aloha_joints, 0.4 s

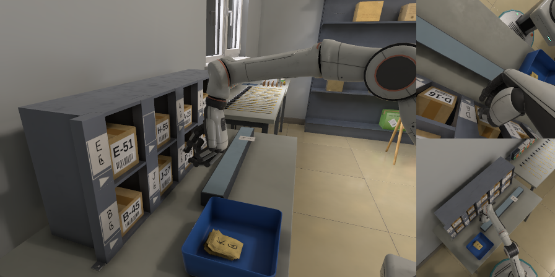R joints 8 31 70 -14 84 139, 777 -60 128, 73 17 -67, -68 2 -73, 16, tips 21 48 177, 34 85 178, 9 85 178, -14 57 94, -30 55 85. Torso joints 328. Base. Camera 326 580 485, 48 -80 -36, -85 -52 1
[0.138, 0.533, 1.225, -0.241, 1.466, 2.428, 0.12, 0.021, 0.048, 0.177, 0.034, 0.085, 0.178, 0.009, 0.085, 0.178, -0.014, 0.057, 0.094, -0.030, 0.055, 0.085, 0.328, 0.000, 0.000, 0.000]

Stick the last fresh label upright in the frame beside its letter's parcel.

[0.253, 0.480, 1.304, -0.207, 1.430, 2.288, 0.12, 0.021, 0.047, 0.177, 0.034, 0.085, 0.178, 0.009, 0.086, 0.178, -0.014, 0.057, 0.093, -0.029, 0.055, 0.084, 0.328, 0.000, 0.000, 0.000]
